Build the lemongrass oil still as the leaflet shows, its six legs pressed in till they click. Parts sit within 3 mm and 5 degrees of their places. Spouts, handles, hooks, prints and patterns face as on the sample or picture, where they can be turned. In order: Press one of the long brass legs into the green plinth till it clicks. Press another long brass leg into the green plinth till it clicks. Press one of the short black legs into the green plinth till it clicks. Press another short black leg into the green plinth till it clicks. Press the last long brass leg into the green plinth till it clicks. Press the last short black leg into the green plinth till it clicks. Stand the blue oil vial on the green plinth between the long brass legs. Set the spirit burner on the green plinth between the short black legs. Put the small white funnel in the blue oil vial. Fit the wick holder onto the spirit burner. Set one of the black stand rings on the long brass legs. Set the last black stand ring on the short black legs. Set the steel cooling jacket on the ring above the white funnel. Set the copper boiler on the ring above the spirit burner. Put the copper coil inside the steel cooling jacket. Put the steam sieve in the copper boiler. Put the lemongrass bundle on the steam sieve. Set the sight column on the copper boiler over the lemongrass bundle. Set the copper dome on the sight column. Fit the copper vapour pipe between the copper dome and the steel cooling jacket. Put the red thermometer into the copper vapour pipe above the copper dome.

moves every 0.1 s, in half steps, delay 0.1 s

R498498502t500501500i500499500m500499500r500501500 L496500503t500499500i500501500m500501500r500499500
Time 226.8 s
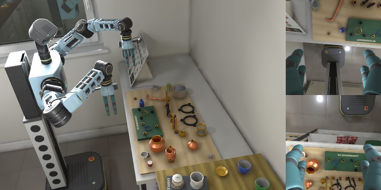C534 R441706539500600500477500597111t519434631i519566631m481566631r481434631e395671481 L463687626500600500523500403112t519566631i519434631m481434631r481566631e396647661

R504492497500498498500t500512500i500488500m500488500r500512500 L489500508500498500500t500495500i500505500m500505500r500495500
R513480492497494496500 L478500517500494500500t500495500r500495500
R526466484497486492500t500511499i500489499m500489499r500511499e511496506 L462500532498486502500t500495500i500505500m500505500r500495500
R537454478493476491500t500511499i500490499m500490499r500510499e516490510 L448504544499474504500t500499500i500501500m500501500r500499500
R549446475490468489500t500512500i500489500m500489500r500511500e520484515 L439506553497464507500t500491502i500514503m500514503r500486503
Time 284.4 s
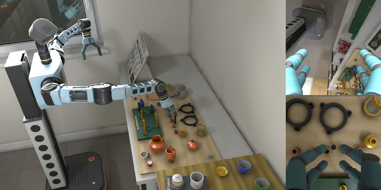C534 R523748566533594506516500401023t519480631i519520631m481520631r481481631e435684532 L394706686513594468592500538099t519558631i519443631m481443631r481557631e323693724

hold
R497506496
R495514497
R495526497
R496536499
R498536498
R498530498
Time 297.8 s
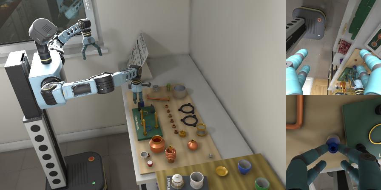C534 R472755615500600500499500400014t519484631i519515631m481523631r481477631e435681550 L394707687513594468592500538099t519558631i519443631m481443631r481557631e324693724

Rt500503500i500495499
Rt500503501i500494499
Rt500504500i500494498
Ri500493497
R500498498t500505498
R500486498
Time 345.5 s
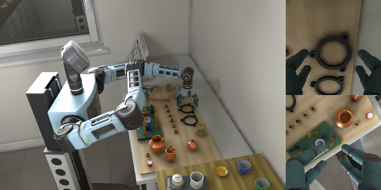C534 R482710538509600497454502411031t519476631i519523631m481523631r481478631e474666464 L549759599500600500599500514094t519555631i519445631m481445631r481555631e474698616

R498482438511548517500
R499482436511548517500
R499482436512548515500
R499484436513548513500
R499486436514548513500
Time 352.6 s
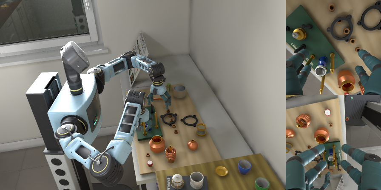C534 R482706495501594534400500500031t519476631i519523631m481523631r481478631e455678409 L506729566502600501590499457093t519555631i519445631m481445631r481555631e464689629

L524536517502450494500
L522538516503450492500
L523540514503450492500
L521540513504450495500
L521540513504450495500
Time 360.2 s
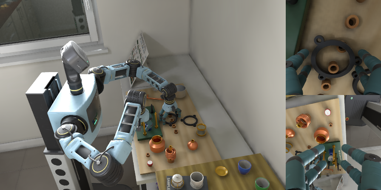C534 R482706495501594534400500500031t519476631i519523631m481523631r481478631e455678409 L520763575501599512588493548094t519555631i519445631m481445631r481554631e467701623

hold
hold
Lt500494500i500505500m500505500r500494500
Lt500488500i500511500m500511500r500488500
Lt500488500i500511500m500511500r500488500
Lt500496500i500509500m500511500r500496500
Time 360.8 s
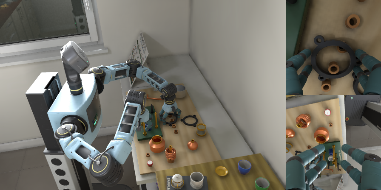C534 R482706495501594534400500500031t519476631i519523631m481523631r481478631e455678409 L520764575501599512588493548079t519547631i519451631m481449631r481547631e467701623

Lt500502500i500499500m500501500r500501500
Lt500494500i500509500m500508501r500491500
Lt500486499i500518500m500517500r500480499
Lt500481499i500526499m500526499r500473498
Li500527498
Lt499485499i500528498m500527498
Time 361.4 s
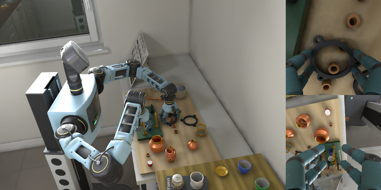C534 R482706495501594534400500500031t519476631i519523631m481523631r481478631e455678409 L520764575501599512588493548075t519543631i519452631m481452631r481543631e467701623

hold
L498496499i500527498
L498490499
L498480499
L498472499
L498464499
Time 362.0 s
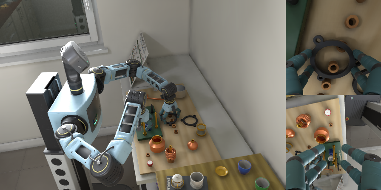C534 R482706495500594534400500500031t519476631i519523631m481523631r481478631e455678409 L520762575501599512588493548075t519543631i519452631m481452631r481543631e467701623

L497458501
L498454499
L498454499
L498464499
hold
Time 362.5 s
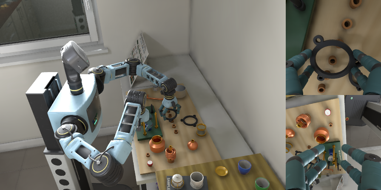C534 R482706495501594534400500500031t519476631i519523631m481523631r481478631e455678409 L520754575501599512588493548075t519543631i519452631m481452631r481543631e467699624

hold
hold
hold
L494484498500502500500
L491468495500504500500
L484440490496508501500
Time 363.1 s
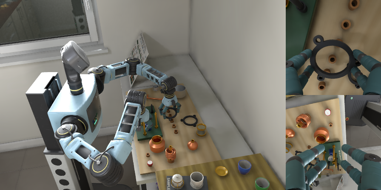C534 R482706495501594534400500500031t519476631i519523631m481523631r481478631e455678409 L520752575501599512588493547075t519543631i519452631m481452631r481543631e467698624

L474414485493514502500
L462394476491518501500
L450384468490522503500e497460509
L432390458490524503500
L418404449490524503500
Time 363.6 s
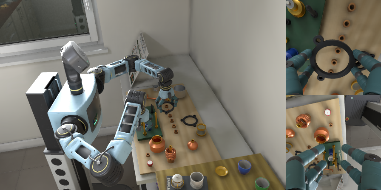C534 R482706495500594534400500500031t519476631i519523631m481523631r481478631e455678409 L515736571502600508592495539075t519543631i519452631m481452631r481543631e466693626

L404434440490524505500
L395466437490522505500
L397502437490522505500
L404528442492520506500
L426540456492516506500
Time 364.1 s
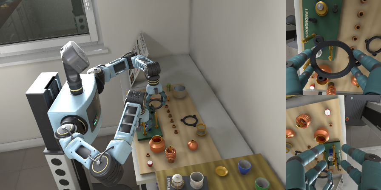C534 R482706495500594534400500500031t519476631i519523631m481523631r481478631e455678409 L497724560501600501597499525075t519543631i519452631m481452631r481543631e466689626

L447538469494512504500
L470526481
L484514490
hold
hold
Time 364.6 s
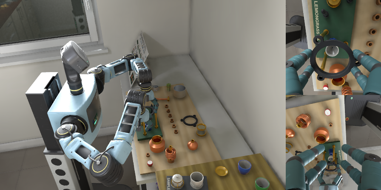C534 R482706495500594534400500500031t519476631i519523631m481523631r481478631e455678409 L488731554499600498599502517075t519543631i519452631m481452631r481543631e466692626

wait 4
L497498501
hold
hold
hold
L497504501
L497510501
L497514501
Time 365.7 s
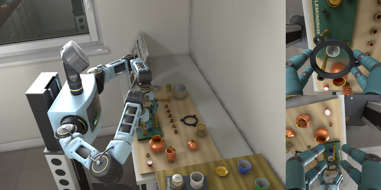C534 R482706495501594534400500500031t519476631i519523631m481523631r481478631e455678409 L487731554498600497599502517075t519543631i519452631m481452631r481543631e466692626

L498514499
L498512499
L498512499
L498512499
L498512499
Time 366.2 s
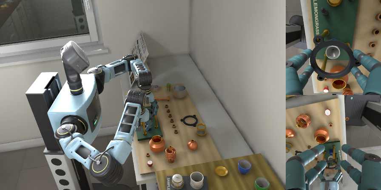C534 R482706495501594534400500500031t519476631i519523631m481523631r481478631e455678409 L487734554498600497599502517075t519543631i519452631m481452631r481543631e465693627

L497508501
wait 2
Lt500489500i500521500m500520500r500482499
Lt500496500i500507500m500507500r500494500
Lt500501500i500499500m500499500r500501500
Lt500503500i500497500m500497500r500503500
Lt500505500i500495500m500495500r500505500
